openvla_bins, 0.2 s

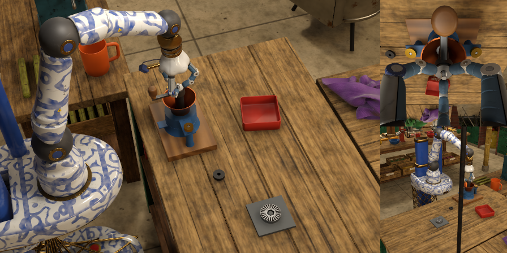R -36 -116 1876, 10 65 75, 23 -75 62, 25, tips 0 -21 132, 17 10 133, -18 11 133. Base. Camera 2295, -5 -67 -74

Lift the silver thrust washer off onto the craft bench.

128 120 119 128 128 128 18 128 128 128 128 128 128 128 128 128 128 128 128
